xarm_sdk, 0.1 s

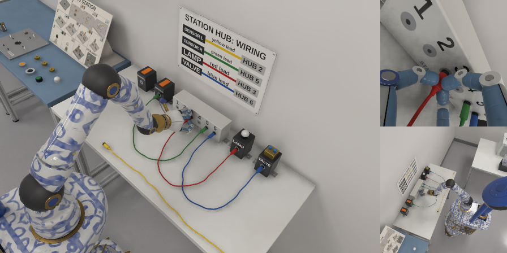R 677 17 48, 88 -4 -47, 20 -87 44, 8, tips 0 -16 132, 5 3 128, -13 6 133. Base. Camera -17 -563 970, 53 43 -73, 68 -73 6
arm.set_servo_cartesian([676.5, 17.4, 48.0, 136.8, -49.8, 48.5])
arm.set_gripper_position(46)
arm.move_thumb(0.0, -15.7, 132.2)
arm.move_index(5.1, 2.7, 128.1)
arm.move_middle(-12.9, 5.9, 132.7)
base.move(0.0, 0.0, 0.0)

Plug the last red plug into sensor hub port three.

arm.set_servo_cartesian([682.7, 16.1, 48.9, 136.3, -50.0, 48.8])
arm.set_gripper_position(0)
arm.move_thumb(-1.0, 3.3, 116.1)
arm.move_index(0.1, -1.3, 126.2)
arm.move_middle(8.4, -11.7, 108.7)
base.move(0.1, 0.0, 0.0)
